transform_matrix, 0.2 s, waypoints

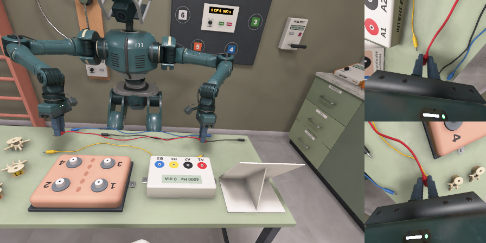R 536 -194 98, 21 -1 -98, 97 -16 20, 12. L 508 376 72, 19 -1 -98, -97 -13 -19, 12. Base. Camera 1154 215 564, -84 9 -53, 5 100 9
right matrix: 0.156 0.966 0.206 0.536 0.987 -0.158 -0.007 -0.194 0.026 0.204 -0.979 0.098; gripper: 0.012
left matrix: 0.124 -0.974 0.190 0.508 -0.992 -0.129 -0.013 0.376 0.037 -0.187 -0.982 0.072; gripper: 0.012
base: 0.000 0.000 0.000

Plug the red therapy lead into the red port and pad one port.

right matrix: 0.235 0.933 0.271 0.556 0.957 -0.271 0.106 -0.168 0.173 0.235 -0.957 0.114; gripper: 0.000
left matrix: 0.193 -0.946 0.260 0.516 -0.964 -0.233 -0.131 0.375 0.185 -0.225 -0.957 0.089; gripper: 0.000
